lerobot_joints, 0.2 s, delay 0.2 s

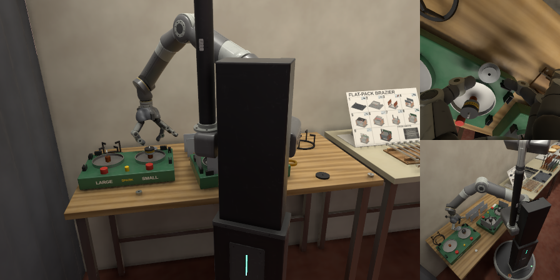R joints -67 56 2 77 -18 55 90, 302 609 111, 0 -1 -100, 82 -57 1, 58, tips 0 -42 165, 30 125 157, 0 39 167, -30 124 157. Torso joints 908. Base. Camera -921 -193 656, 87 35 -36, 36 -93 -3
{"j1.pos": -67.0, "j2.pos": 55.9, "j3.pos": 2.4, "j4.pos": 77.2, "j5.pos": -17.9, "j6.pos": 55.2, "j7.pos": 90.4, "grip.pos": 38, "thumb_x.pos": 0.0, "thumb_y.pos": -41.5, "thumb_z.pos": 165.3, "index_x.pos": 30.3, "index_y.pos": 125.1, "index_z.pos": 156.6, "middle_x.pos": 0.0, "middle_y.pos": 39.4, "middle_z.pos": 167.2, "ring_x.pos": -30.3, "ring_y.pos": 124.4, "ring_z.pos": 157.4, "t1.pos": 907.5, "forward.pos": 0.0, "left.pos": 0.0, "turn_left.pos": 0.0}

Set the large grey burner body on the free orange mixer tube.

{"j1.pos": -67.0, "j2.pos": 56.8, "j3.pos": 2.4, "j4.pos": 77.3, "j5.pos": -17.7, "j6.pos": 54.0, "j7.pos": 90.7, "grip.pos": 38, "thumb_x.pos": 0.0, "thumb_y.pos": -41.7, "thumb_z.pos": 165.2, "index_x.pos": 30.3, "index_y.pos": 124.2, "index_z.pos": 157.0, "middle_x.pos": 0.0, "middle_y.pos": 39.7, "middle_z.pos": 167.3, "ring_x.pos": -30.3, "ring_y.pos": 124.7, "ring_z.pos": 157.2, "t1.pos": 907.5, "forward.pos": 0.0, "left.pos": 0.0, "turn_left.pos": 0.0}
